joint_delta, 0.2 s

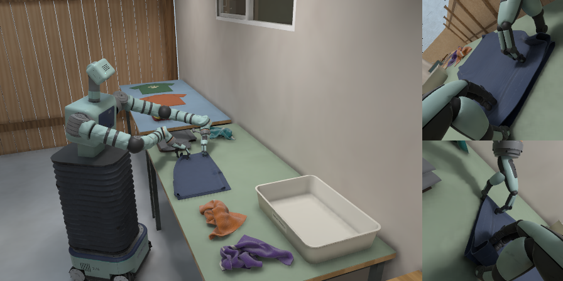R joints 80 8 -78 78 55 -89 108, 510 136 15, 6 1 -100, 98 20 6, 39, tips 13 18 105, 18 72 105, 4 68 106. L joints 65 42 -45 48 127 -81 -50, 626 221 14, 2 -6 -100, -24 97 -7, 39, tips 13 -17 105, 18 -69 105, 4 -69 105. Torso joints 214. Base. Camera 1120 -1729 939, -21 90 -38, 98 21 -3

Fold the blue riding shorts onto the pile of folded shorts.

R499498499495504503496496t499504500i500498500m500499500 L501496497491496498498496t500496500i499500500m499500500 B500500500
